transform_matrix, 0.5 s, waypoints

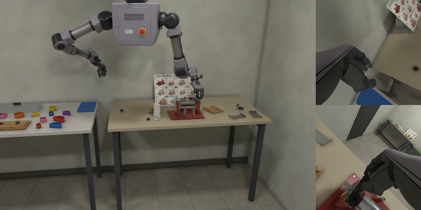R 300 -438 163, -1 -1 -100, -87 -49 1, 20, tips 15 29 124, 22 63 125, 5 64 126, -12 43 56, -28 40 51. L 318 385 311, 1 0 -100, -94 34 -1, 31, tips 15 -24 124, 23 -70 125, 5 -70 125, -13 -70 121, -33 -71 109. Base. Camera -1744 -383 822, 93 13 -34, 14 -99 0
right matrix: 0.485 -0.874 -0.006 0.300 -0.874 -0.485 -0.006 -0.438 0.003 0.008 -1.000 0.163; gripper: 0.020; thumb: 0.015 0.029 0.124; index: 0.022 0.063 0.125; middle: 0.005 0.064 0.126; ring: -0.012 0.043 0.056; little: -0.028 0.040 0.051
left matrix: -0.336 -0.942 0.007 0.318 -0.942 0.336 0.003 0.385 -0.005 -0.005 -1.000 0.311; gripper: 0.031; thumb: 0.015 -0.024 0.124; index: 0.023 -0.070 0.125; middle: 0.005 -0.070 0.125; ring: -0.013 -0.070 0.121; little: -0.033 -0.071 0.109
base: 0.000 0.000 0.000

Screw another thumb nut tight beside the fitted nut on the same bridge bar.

right matrix: 0.809 -0.588 -0.005 0.300 -0.588 -0.809 0.000 -0.437 -0.004 0.002 -1.000 0.163; gripper: 0.029; thumb: 0.015 0.023 0.124; index: 0.022 0.068 0.126; middle: 0.005 0.070 0.126; little: -0.028 0.040 0.052
left index: 0.022 -0.070 0.125; middle: 0.005 -0.069 0.125; ring: -0.012 -0.070 0.121
